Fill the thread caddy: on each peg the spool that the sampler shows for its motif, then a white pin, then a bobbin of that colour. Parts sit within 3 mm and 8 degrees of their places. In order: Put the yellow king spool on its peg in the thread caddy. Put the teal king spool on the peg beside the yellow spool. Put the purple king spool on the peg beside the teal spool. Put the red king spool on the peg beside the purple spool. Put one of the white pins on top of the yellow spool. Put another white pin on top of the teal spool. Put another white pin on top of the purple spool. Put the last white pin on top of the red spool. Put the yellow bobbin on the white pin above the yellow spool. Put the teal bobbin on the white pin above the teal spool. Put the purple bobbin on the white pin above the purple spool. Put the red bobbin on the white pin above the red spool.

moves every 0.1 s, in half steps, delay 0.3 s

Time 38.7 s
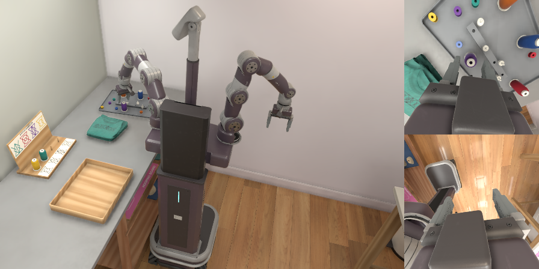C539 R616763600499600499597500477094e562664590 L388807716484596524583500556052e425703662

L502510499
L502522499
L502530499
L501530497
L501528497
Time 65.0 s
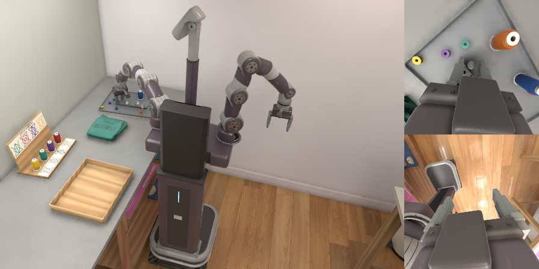C539 R616763600499600499597500477094e562664590 L375822739478592533583500555034e419728673

hold
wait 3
L501480502501500502504
L501458502
L494434489500498500500
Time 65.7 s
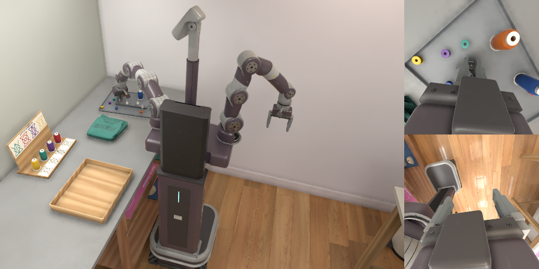C539 R616763600499600499597500477094e562664590 L375822739478592533583500555016e419728673

L486422471500496500500
L473426442500492500500
L461442416497488499500
L453458402497486499500
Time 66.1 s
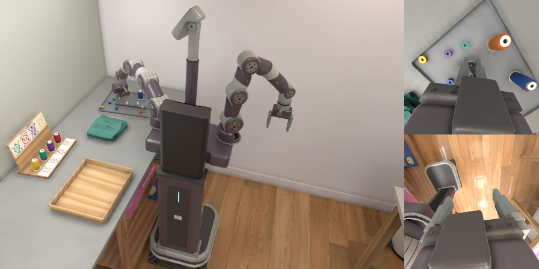C539 R616763600500600499597500477094e562664590 L374812738477592533583500556016e420718670

L451470397498484501500
L449480394496482502500
L448486392496482502500
L448492392496482502500
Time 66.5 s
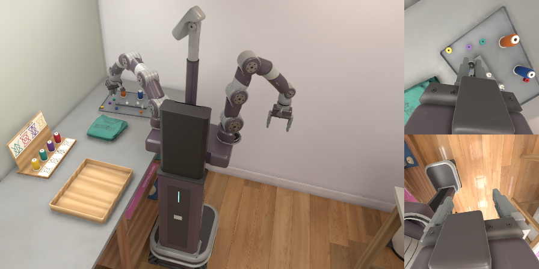C539 R616763600500600499597500477094e562664590 L366801721475592531578500563016e417706659

L449494391496484502500
L449496391496484502500
L452498392496482500500
L454498391494482501500
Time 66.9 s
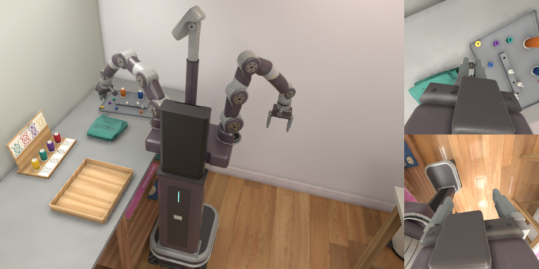C539 R616763600500600499597500477094e562664590 L356798701470592527570502571016e413701651

L454500391495482503500
L454500391496480502500
L456500390496480500500
L457500389496482500500
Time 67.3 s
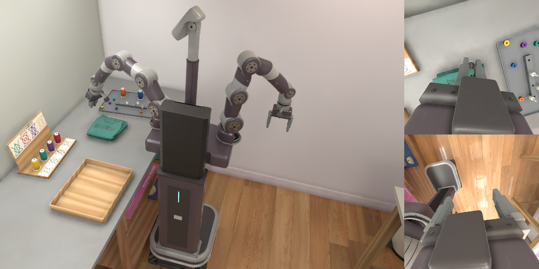C539 R616763600500600499597500477094e562664590 L345798676466592520560505580016e408698638

L459500388496482500500
L462500389496480500500
L462500389496480502500
L462500389496478502500
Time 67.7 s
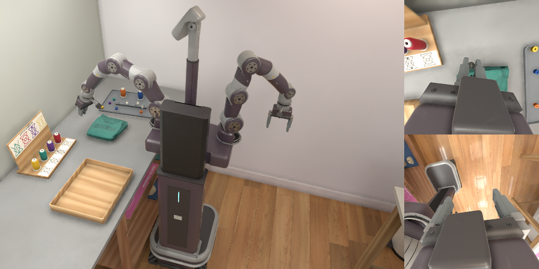C539 R616763600499600499597500477094e562664590 L335798653464592513548506587016e404698628

L464498388496478500500
L465498387497478499500
L465498387498478501500
L465500389498476501500
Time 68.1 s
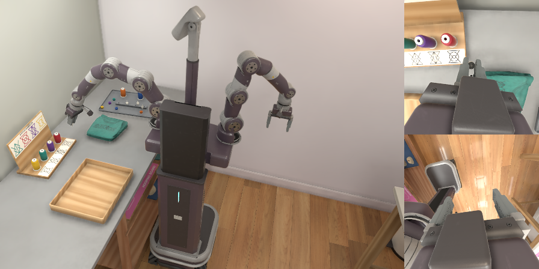C539 R616763600499600499597500477094e562664590 L328798632462592507537508593016e401699620

L465500389498474501500
L464500388501474502500
L460498390501472502500
L458498391504468503500
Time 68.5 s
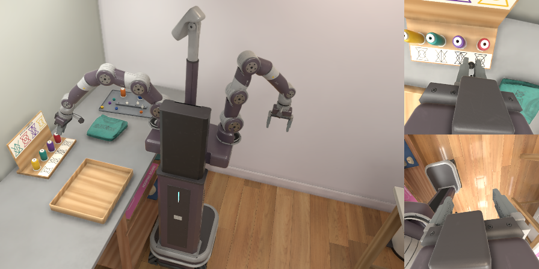C539 R616763600499600499597500477094e562664590 L320798609462593500521509597016e397703609

L456500394504466503500
L453500402506466503500
L453502414507466505500
L461506437505470504500
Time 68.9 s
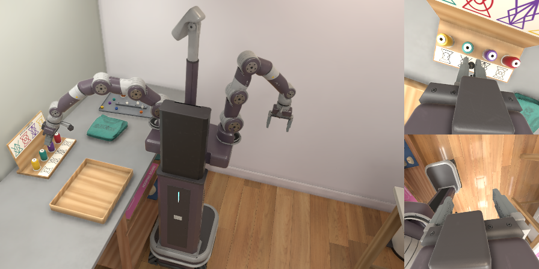C539 R616763600499600500597500477094e562664590 L310798582462592494498506600016e391713596

L472508461504478503500
L486504483
hold
hold
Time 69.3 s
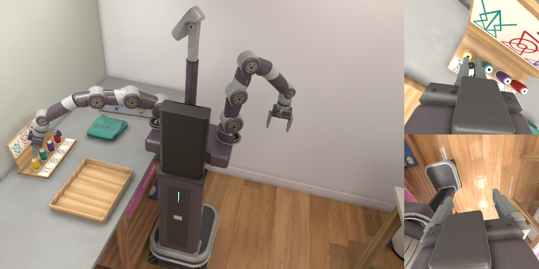C539 R616763600499600500597500477094e562664590 L301799567463592490476501597016e386728590

hold
hold
hold
hold
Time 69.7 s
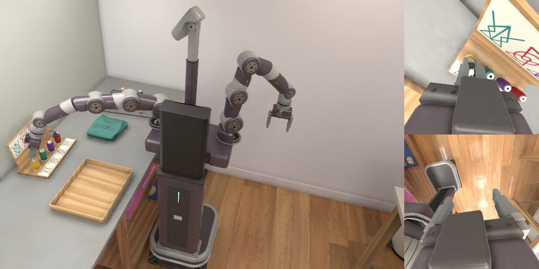C539 R616763600499600499597500477094e562664590 L300800565463592489473500596016e386729589

hold
L505496504
hold
hold
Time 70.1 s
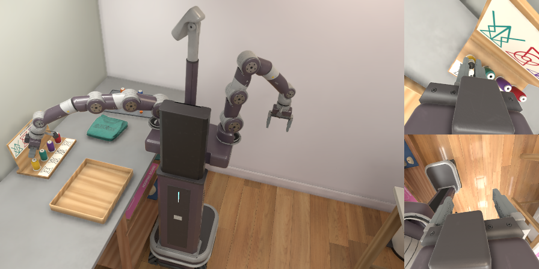C539 R616763600500600500597500477094e562664590 L300800565463592489473500596016e386729589

L501498502
hold
L503500501
L503506501
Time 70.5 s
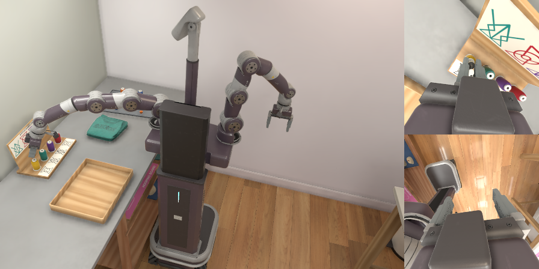C539 R616763600500600500597500477094e562664590 L300800565463592489473500596016e386729589

L503510501
L503512501
L503512501
L501512502
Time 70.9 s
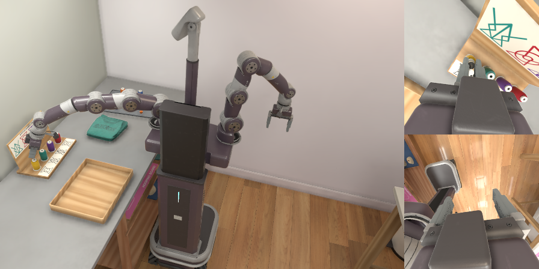C539 R616763600500600500597500477094e562664590 L300801565463592489473500596016e386730589

L501512502
L501510502
L503510501
L503506501
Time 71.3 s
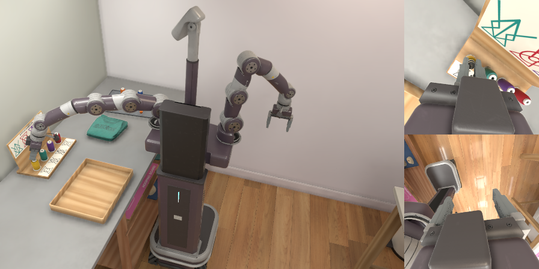C539 R616763600500600500597500477094e562664590 L300804565463592489473500596016e385732589

L503502501
L503500501
hold
hold
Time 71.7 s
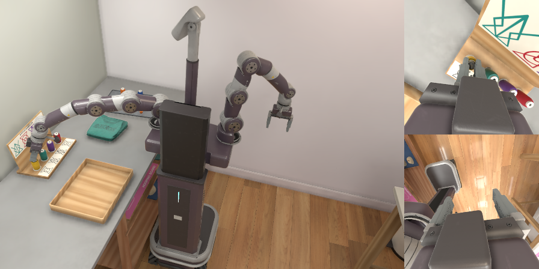C539 R616763600500600500597500477094e562664590 L300806565463592489473500596016e385733589

L503500501500500500514
hold
hold
L501496502
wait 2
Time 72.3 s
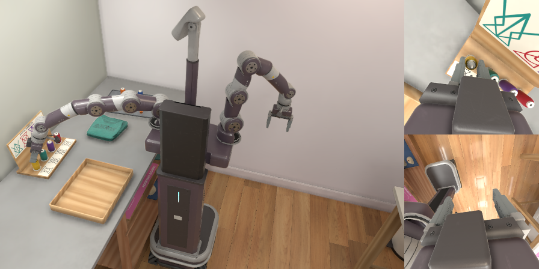C539 R616763600500600500597500477094e562664590 L300807565463592490473500596030e385734589

hold
L504472503
L505450509
L515448544500510500500
L529464582499520498500
L535478602496524497500
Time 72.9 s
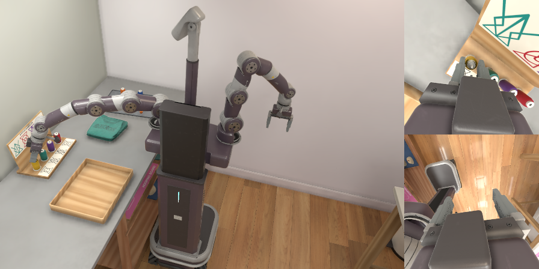C539 R616763600500600500597500477094e562664590 L300803565462592489473500596030e386729590

L536488608498524496504
L539494609498524496500
L539496609498524496500
L539498609500524496500
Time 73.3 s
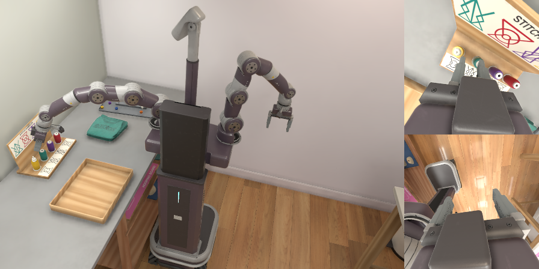C539 R616763600500600499597500477094e562664590 L304797580462592493485502599030e389717596

L541498608501524497500
L542500607501524497500
L542500607501522497500
L542498607501522497500
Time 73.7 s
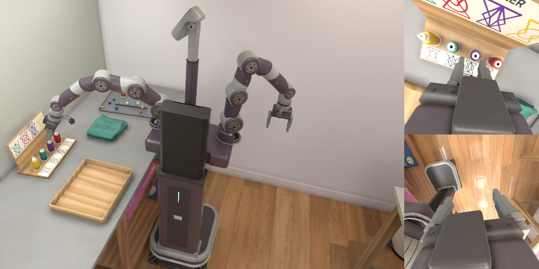C539 R616763600500600499597500477094e562664590 L313796605463593499504503600034e394706609

L544498606501522497500
L546498605501522497500
Re499500498 L548500604501522497500e515482549
L551500602501522497500
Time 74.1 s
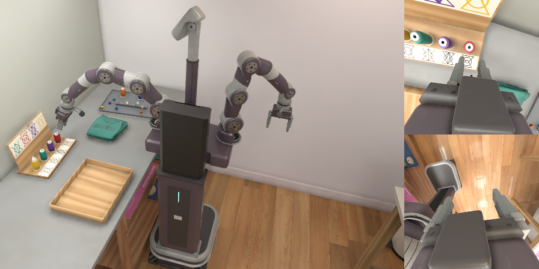C539 R616763600500600499597500477094e562664590 L321796625464593504518503598034e397702617

L551500602501522497500
L554500603501522497500
L557498601501522497500
L560498597503522496500
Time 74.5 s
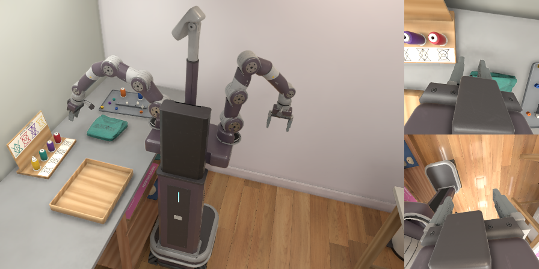C539 R616763600500600499597500477094e562665590 L330797647466594509534503594034e401699627

L560500597503522496500
L562500596501522497500
L563500595500522496500
L567498593500522496500
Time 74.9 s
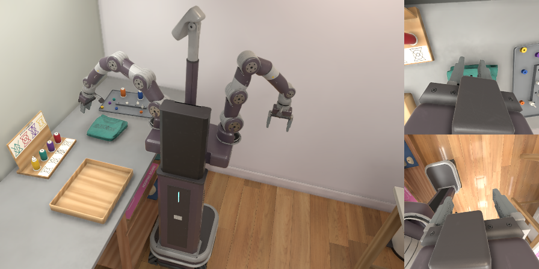C539 R616763600500600499597500477094e562665590 L344796671470594515550502587034e408697639

L569498592501522497500
L570500590501522497500
L571500589501522497500
L574504585501522497500
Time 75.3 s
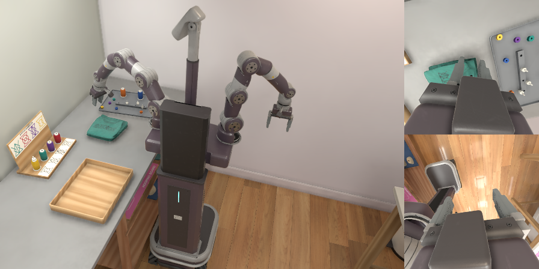C539 R616763600500600499597500477094e562665590 L357797691475595519563501578034e414697649

L574508585501522497500
L576514584501524497500
L575524580499524498500
L568542570499520498500
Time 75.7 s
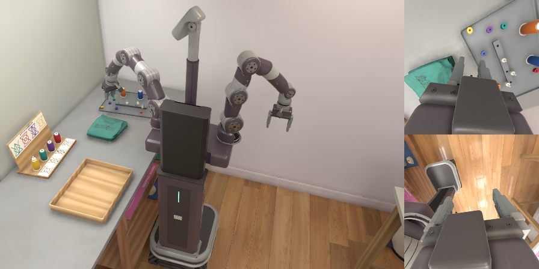C539 R616763600500600499597500477094e562665590 L373797710480595522575501567034e421699658

L558558560502518499500
L537560539502512499500
L519550517
L506528503502502499500
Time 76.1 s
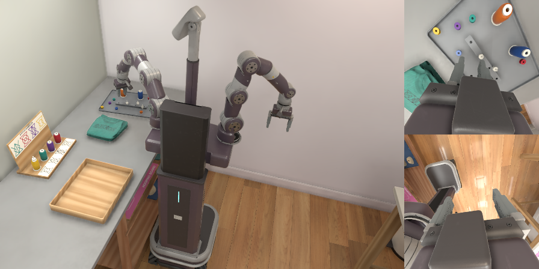C539 R616763600499600499597500477094e562665590 L386803724484596523583501555034e425704666

L502508499
hold
L501498497500500500500
hold
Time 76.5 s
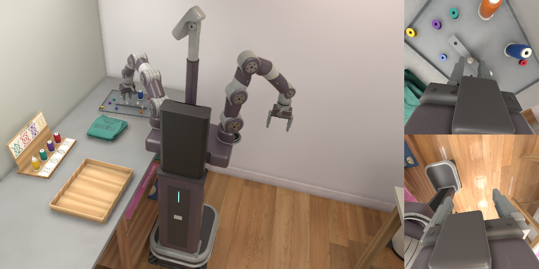C539 R616763600499600499597500477094e562665590 L391813730486596524586500551034e426712671

hold
hold
hold
L498498496
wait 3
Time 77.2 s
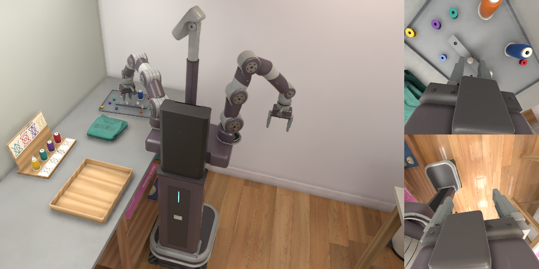C539 R616763600499600499597500477094e562665590 L391813730486596525586500550034e426712671

L501508497
L501518497
L499526498
L499528498
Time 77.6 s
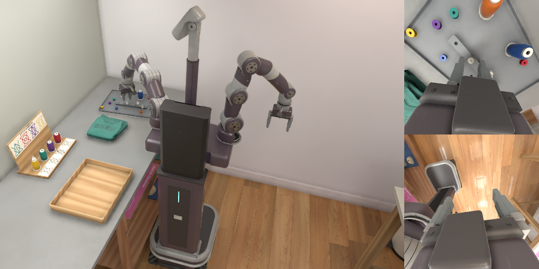C539 R616763600499600499597500477094e562665590 L391814729486596525586500550034e425713671

L502524499
L502520499
L502512499
L499506498
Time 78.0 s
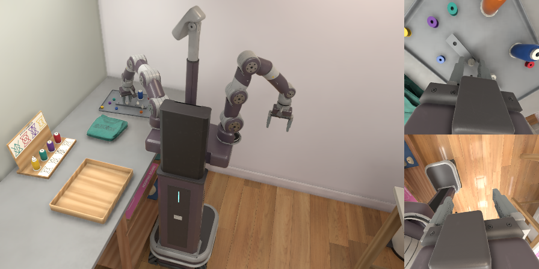C539 R616763600499600499597500477094e562665590 L391820729486596524586500550034e424717672

hold
hold
L502498499500500500480
hold
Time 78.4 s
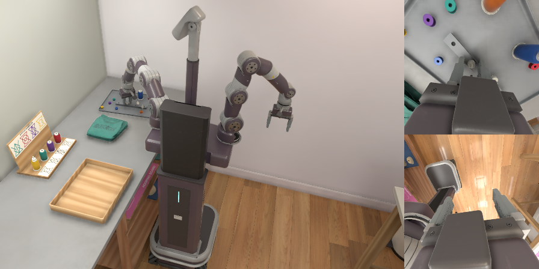C539 R616763600499600499597500477094e562665590 L391822729486596525586500550034e424719673

hold
hold
hold
L501496497500500500497
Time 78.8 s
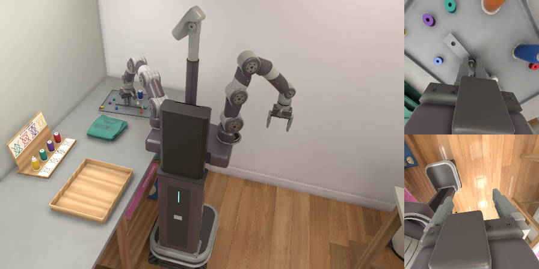C539 R616763600499600499597500477094e562665590 L391822729486596524586500550017e424719673

hold
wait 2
L499482498500500500494
L499460498
L499436494500500500494
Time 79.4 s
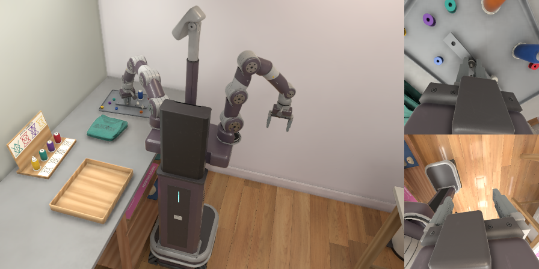C539 R616763600499600499597500477094e562665590 L391822729486596524586500550017e424718673

L494420485500498500500
L479422461500490500500
L463434436500484500500
L450452418500480500500
